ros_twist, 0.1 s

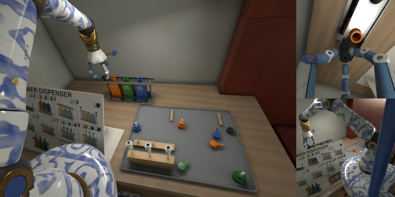R 624 156 153, 0 0 -100, -100 8 0, 38, tips 0 -27 147, 24 14 146, -23 13 146. Base. Camera 65 -242 538, 71 21 -68, 20 -98 -9

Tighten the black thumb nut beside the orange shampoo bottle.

twist: {linear: {x: 0.000, y: 0.000, z: 0.000}, angular: {x: 0.00, y: 0.00, z: 0.00}}
gripper: {position: 0.035}
thumb: {thumb_x: 0.000, thumb_y: 0.037, thumb_z: 0.004}
index: {index_x: -0.018, index_y: -0.014, index_z: 0.001}
middle: {middle_x: 0.017, middle_y: -0.018, middle_z: 0.004}
cmd_vel: {linear: {x: 0.000, y: 0.000}, angular: {z: 0.00}}
